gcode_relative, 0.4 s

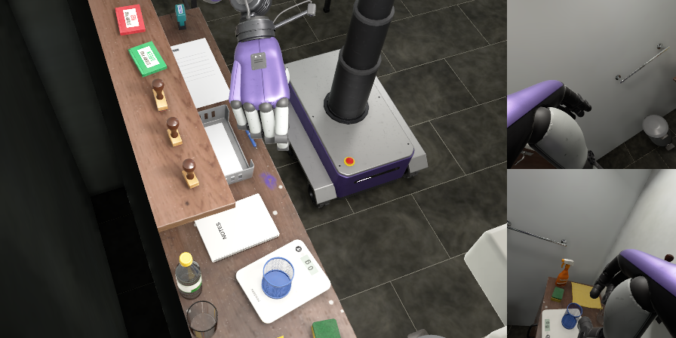R 640 -651 385, 37 10 -92, 87 -39 31, 27, tips 28 42 203, 30 114 198, 11 76 130, -17 70 115, -37 69 104. L 789 -14 668, 0 0 -100, -100 0 0, 168, tips 26 19 216, 37 -182 218, 7 -183 219, -22 -184 213, -49 -181 180. Camera 1342 -1041 1506, -49 22 -85, 36 93 3

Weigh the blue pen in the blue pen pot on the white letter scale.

T1 G91 G1 X-56.2 Y-4.9 Z-40.6 A8.9 B-2.1 C-4.7 S10.8
T1 M100 (thumb) 2.5 12.6 -7.3
T1 M100 (index) 0.7 -6.1 -0.6
T2 G91 G1 X0.1 Y0.0 Z0.0
